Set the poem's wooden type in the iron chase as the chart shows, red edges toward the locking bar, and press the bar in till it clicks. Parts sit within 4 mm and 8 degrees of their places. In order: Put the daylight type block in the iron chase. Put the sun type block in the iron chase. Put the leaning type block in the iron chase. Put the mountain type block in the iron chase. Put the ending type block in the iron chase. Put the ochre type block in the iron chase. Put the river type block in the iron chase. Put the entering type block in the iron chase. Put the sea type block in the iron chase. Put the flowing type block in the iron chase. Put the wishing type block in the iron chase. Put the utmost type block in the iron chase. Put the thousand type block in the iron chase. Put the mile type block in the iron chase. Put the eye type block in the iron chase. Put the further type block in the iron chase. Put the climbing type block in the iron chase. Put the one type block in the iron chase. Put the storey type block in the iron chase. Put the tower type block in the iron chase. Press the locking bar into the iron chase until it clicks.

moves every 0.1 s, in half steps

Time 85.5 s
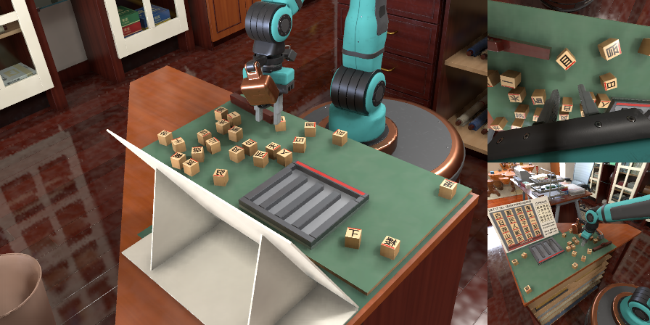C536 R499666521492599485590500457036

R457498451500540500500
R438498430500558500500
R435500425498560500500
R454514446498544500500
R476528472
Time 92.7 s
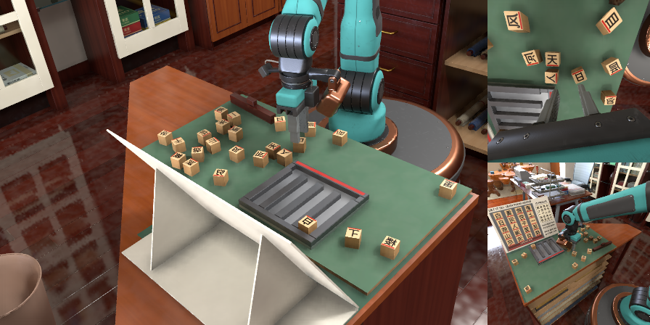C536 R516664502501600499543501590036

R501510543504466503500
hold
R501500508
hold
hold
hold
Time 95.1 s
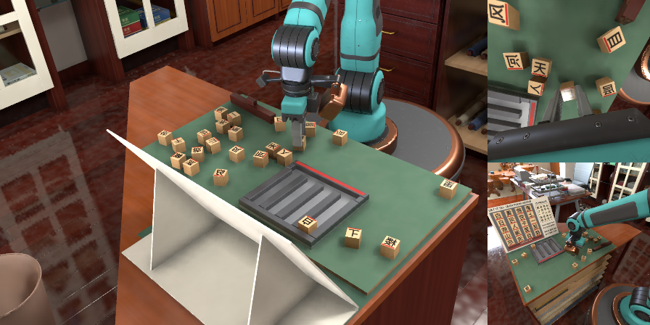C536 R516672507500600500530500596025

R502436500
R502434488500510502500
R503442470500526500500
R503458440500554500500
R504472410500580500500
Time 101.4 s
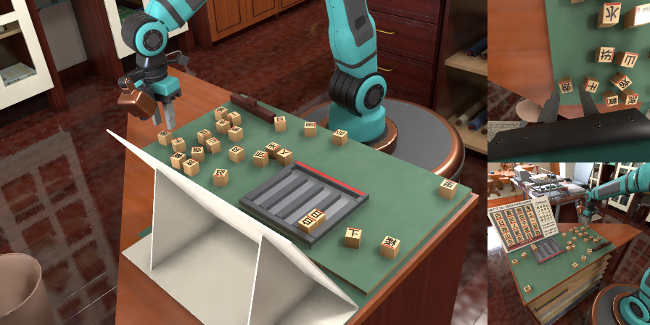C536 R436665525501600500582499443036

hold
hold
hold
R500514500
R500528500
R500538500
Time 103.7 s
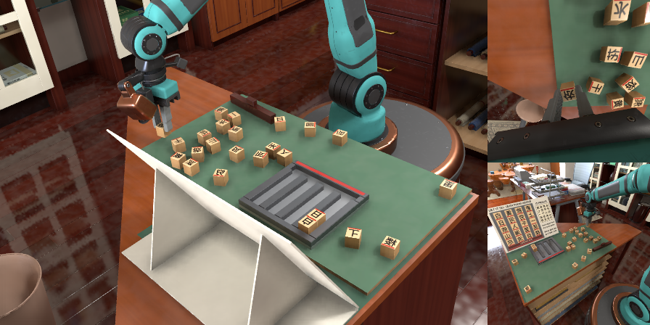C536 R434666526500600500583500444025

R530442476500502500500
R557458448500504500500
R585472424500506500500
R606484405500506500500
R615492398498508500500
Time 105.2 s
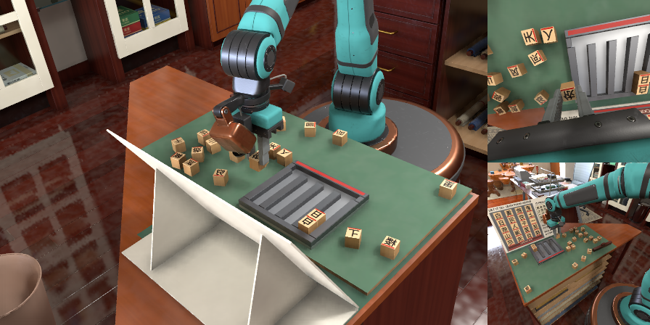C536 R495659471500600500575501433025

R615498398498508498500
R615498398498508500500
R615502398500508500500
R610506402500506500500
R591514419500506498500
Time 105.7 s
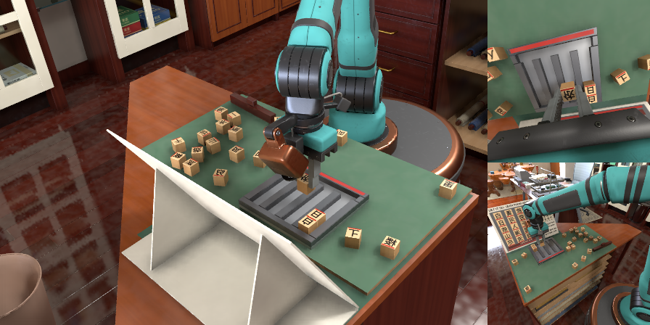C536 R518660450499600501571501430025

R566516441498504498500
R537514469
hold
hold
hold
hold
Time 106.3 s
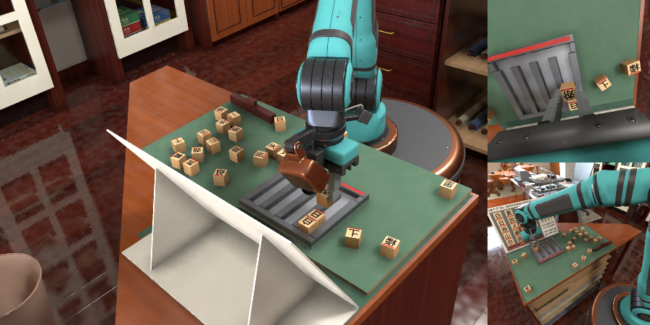C536 R524662444500600500570500429025

R500512500
R502526500
R500538500
R500538500
R498534500
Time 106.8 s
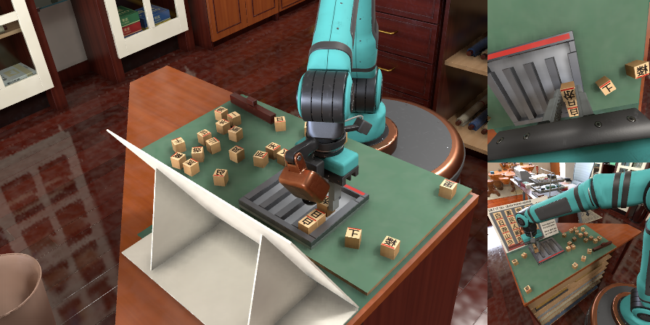C536 R524668444500600500570500429025

R498526500
R498518500
R500510500500500500515
R500502502498500500511
hold
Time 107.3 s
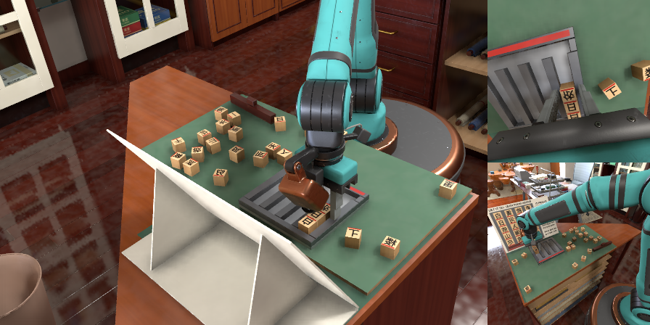C536 R524672444500600501570500429037

hold
R502496502500500500500
hold
hold
R500496502
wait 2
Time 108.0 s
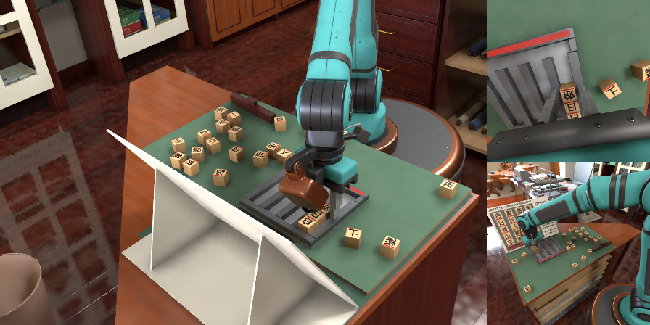C536 R524672444500600500570500429036

hold
R502484502
R499472504
R490458515
R475454533500502500500
R445460566500506500500
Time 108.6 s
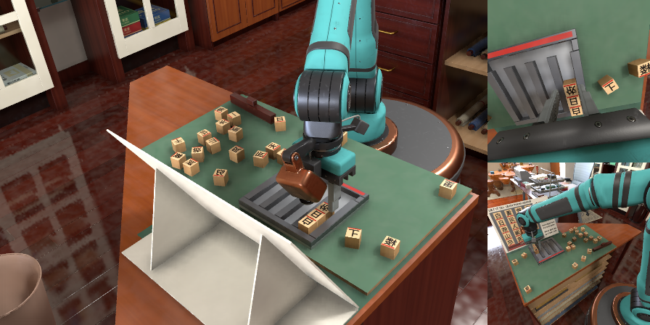C536 R522667445500600500570500429036

R420472597500510500500
R403482619500510500500
R395492627500510500500
R393496629500510502500
R393498631500510502500
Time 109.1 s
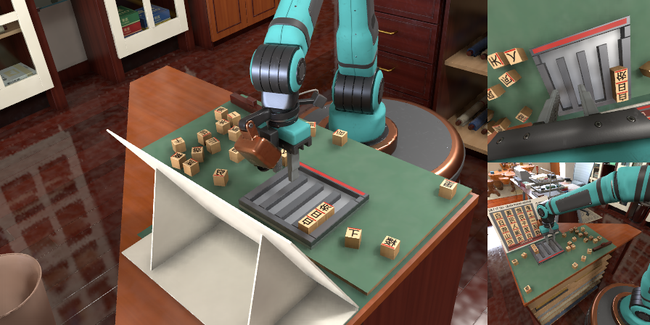C536 R504663467501600500565499424036

R395498631502510502500
R395496631502512500500
R393498631502512500500
R393498631502512502500
R393502631502510502500
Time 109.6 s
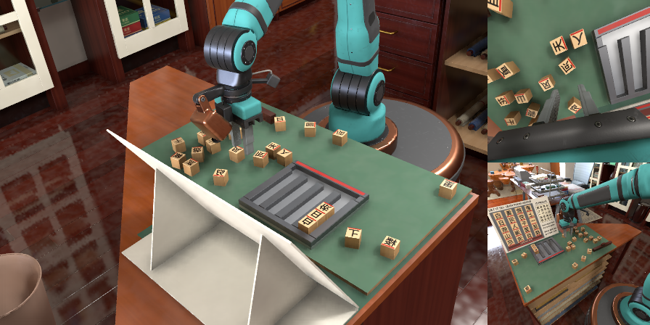C536 R484663491501600500559499419036

R396504625502510502500
R415510604
R438514575502506502500
R467512541
hold
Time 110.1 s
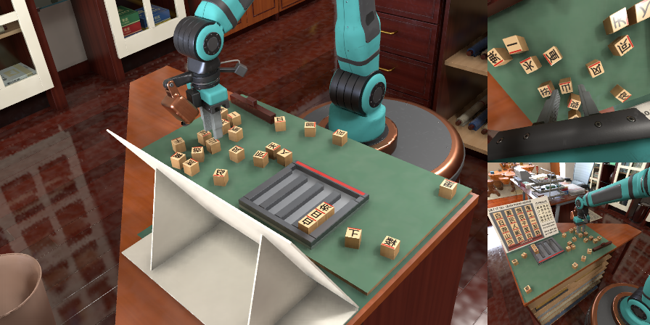C536 R466666512500600500554500416036

hold
R499498504500500500500
hold
hold
hold
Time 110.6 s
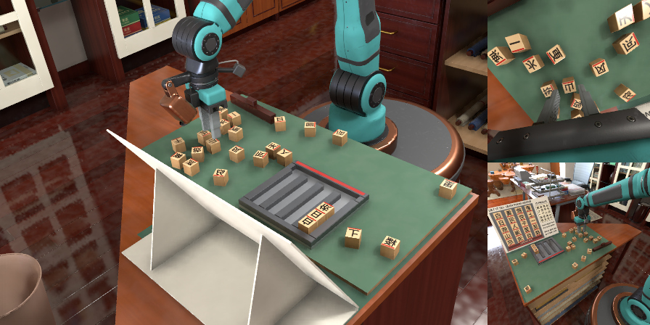C536 R465666513500600500554500416036

R500514500
R500530500
R500540500
R500536500
R500524502
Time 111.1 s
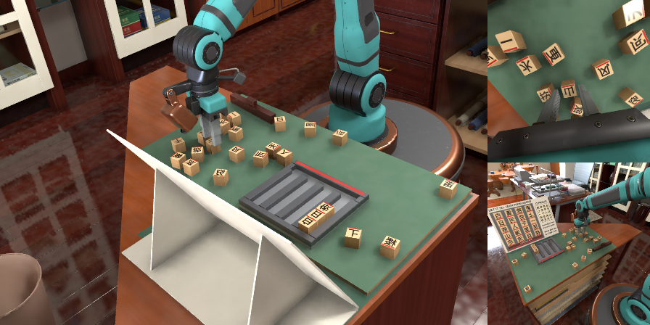C536 R465671513500600500554500416036

R500514502
hold
hold
hold
R502498500500500500464
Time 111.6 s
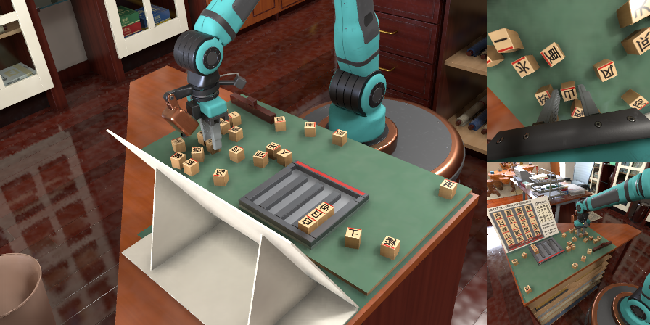C536 R465674513500600500554500416036

hold
hold
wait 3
R500486502
R500472502
R500450502
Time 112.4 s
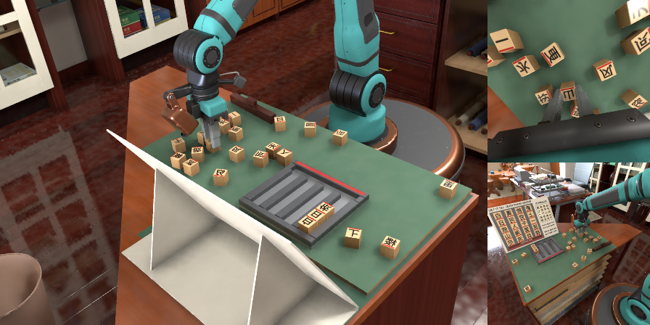C536 R465672513500600500554500416025

R504436501
R514434490500498500500
R531442472
R560458440500494500500
R588472413500492500500
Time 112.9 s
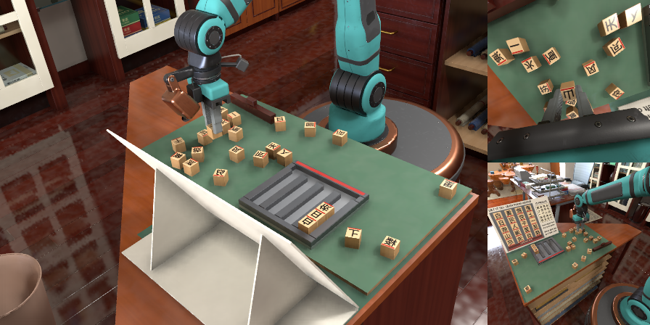C536 R469661509500600500555500416025

R608486393500490500500
R615492386498490500500
R617496383498490498500
R619498383498488498500
R619498383498488498500
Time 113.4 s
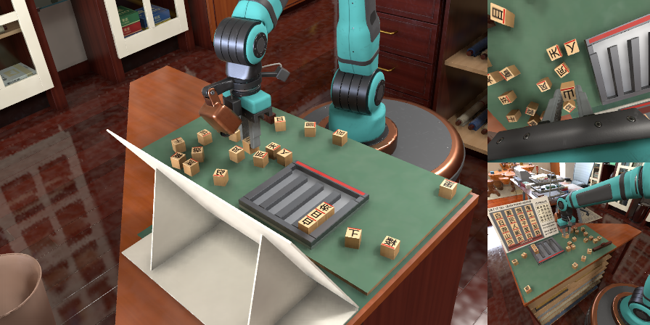C536 R491659486500600501561501421025

R619498383498488500500
R619498385498490500500
R619500383498490498500
R619504383498490498500
R615508386498490498500
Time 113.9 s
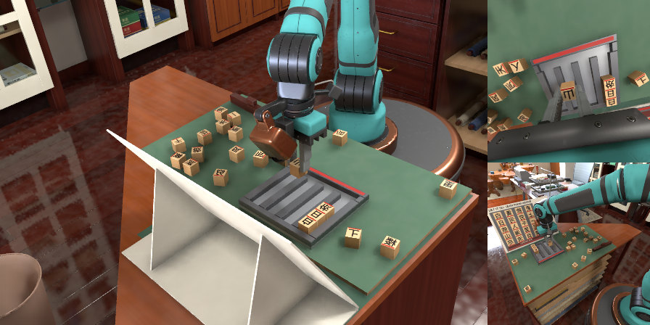C536 R515659462500600500567501426025

R595514409498492498500
R569516436498494498500
R538512465
R517506484
R505500497500500500500
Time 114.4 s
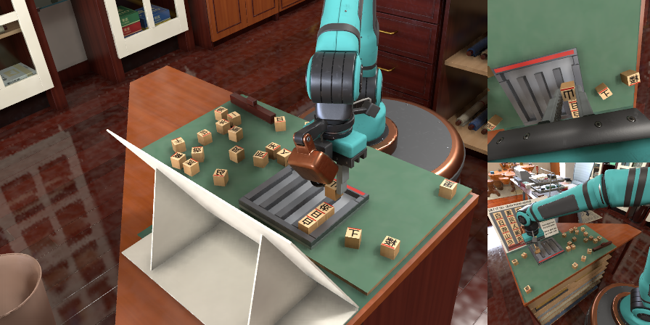C536 R529662449500600500570500429025

hold
hold
hold
R500512502
R500526502
R498538502
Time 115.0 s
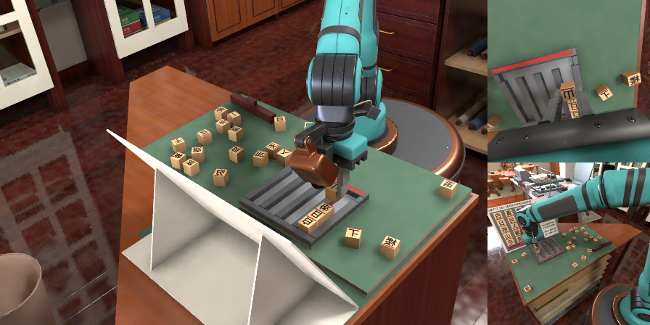C536 R529664449500600500570500429025

R498538500
R498534500
R498526500
R498516500
R498508500498500500515
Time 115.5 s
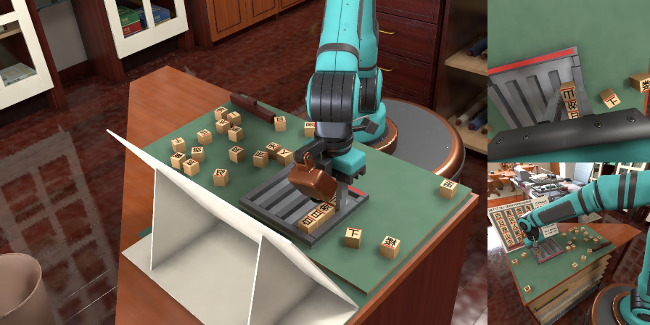C536 R528671448500600500570500429025

R500502502500500500511
hold
hold
hold
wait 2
R502484502
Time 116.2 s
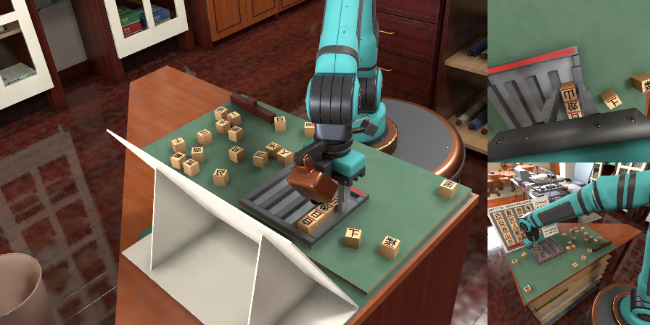C536 R528672448500600501570500429036

R501470504498498500500
R503458517498488500500
R507454535500474500500
R514462569500446500500
R521472602500422500500
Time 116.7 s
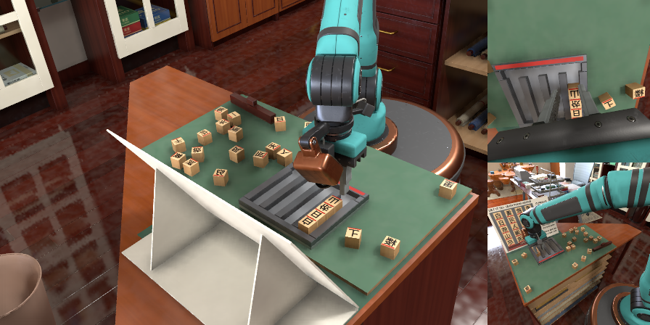C536 R529665455500600500582500442036

R525484627500404500500
R528490636500396500500
R527496638500394500500
R528498636500394500500
R527498638500394500500
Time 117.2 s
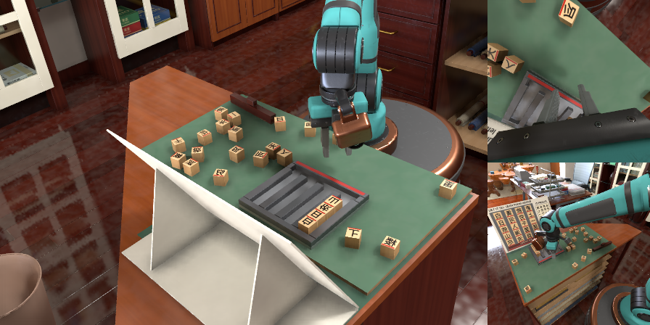C536 R535663482500600500599500512036

R527498638500394500500
R527500638502394500500
R526504634502396500500
R522510609502416500500
R516514579500440500500
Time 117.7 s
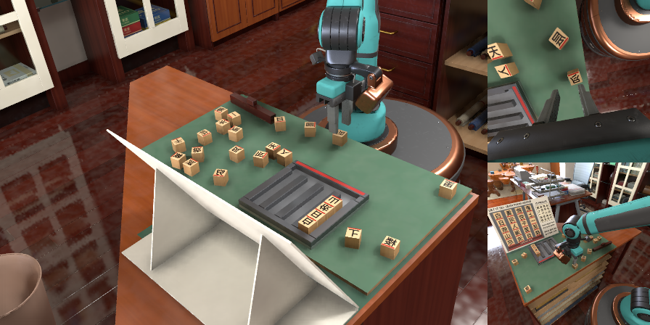C536 R540665508500600500568500573036

R509510544500466500500
hold
R501500506
hold
hold
hold
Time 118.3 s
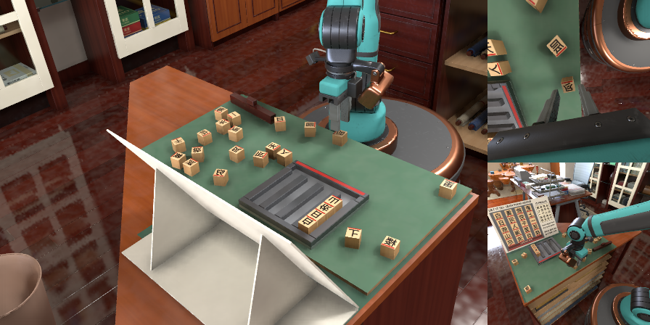C536 R540666511500600500560500580036

R500514500
R500528500500502500500
R500538500
R500536502
R500526502
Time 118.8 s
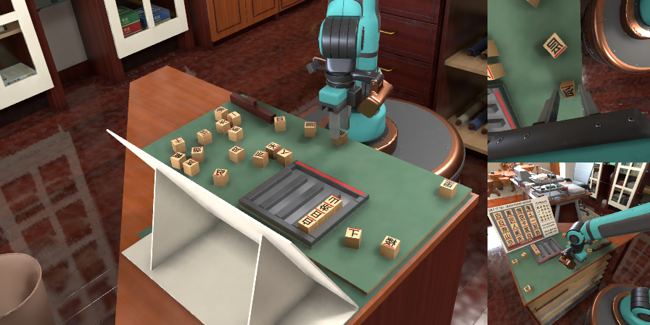C536 R540672511500600500561500579036

R500514502500500500500
hold
hold
R502500502500500500464
hold
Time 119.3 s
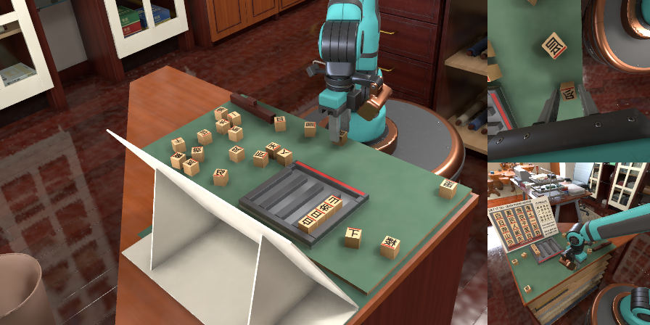C536 R540673511500600500561500579026

hold
R500498500
hold
hold
R502486502
R502472502
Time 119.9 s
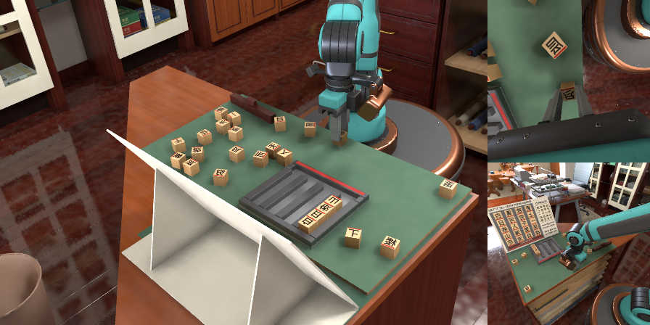C536 R540673511500600500561500579025

R502452502
R500438500500502500500
R498434488500512500500
R496442471500526500500
R493458438500552500500
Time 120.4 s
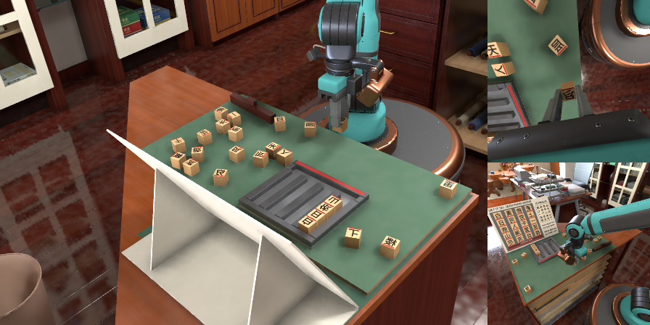C536 R540662510500600500565500576025

R490474409500578500500
R487486387500596500500
R486492378500604500500
R487496377498606500500
R487498377498606502500
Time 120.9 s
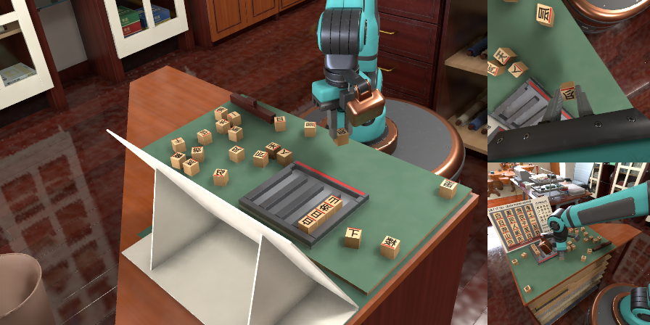C536 R537659488500600501597499523025

R487498377498606502500
R486500378500606502500
R486502378498606500500
R488506383498602500500
R490512405498584500500
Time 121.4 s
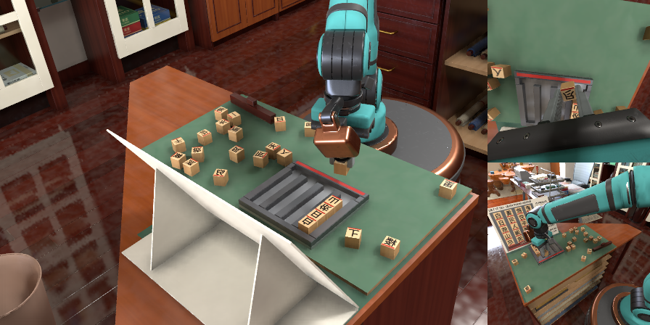C536 R535660465500600501590500457025

R492516432500560500500
R495512465500534502500
hold
hold
R502496502498500500500
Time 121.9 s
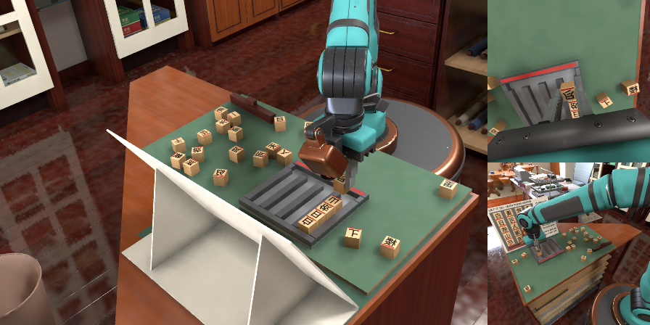C536 R533662454500600501570501428025

hold
hold
hold
R500512500
R500526500
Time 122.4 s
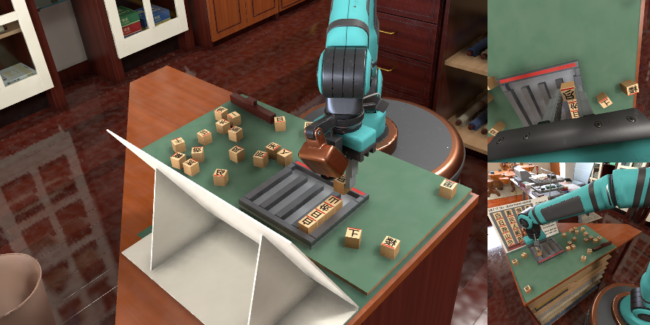C536 R534663454500600500570500429025

R500538500
R500538500
R500534500
R498528500
R498518500
